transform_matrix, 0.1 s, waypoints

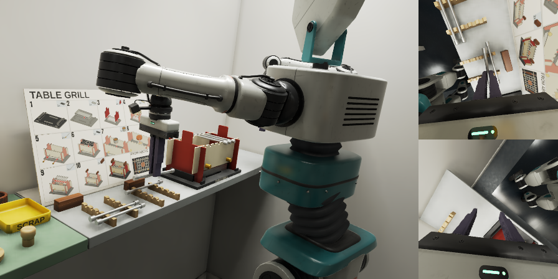R 437 -239 183, 0 -1 -100, -71 70 -1, 66. L 377 300 71, 0 0 -100, 99 13 0, 7. Base. Camera -436 818 397, 73 -65 -21, -64 -76 12
right matrix: -0.700 -0.714 0.004 0.437 -0.714 0.700 -0.006 -0.239 0.002 -0.007 -1.000 0.183; gripper: 0.066
left matrix: -0.127 0.992 0.003 0.377 0.992 0.127 0.000 0.300 -0.001 0.003 -1.000 0.071; gripper: 0.007
base: 0.000 0.000 0.000

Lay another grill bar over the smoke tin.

right matrix: -0.702 -0.712 0.014 0.437 -0.712 0.702 0.004 -0.239 -0.013 -0.007 -1.000 0.183
left matrix: 0.243 0.970 0.005 0.387 0.970 -0.243 0.001 0.257 0.002 0.005 -1.000 0.138; gripper: 0.000
base: 0.000 0.000 -0.001
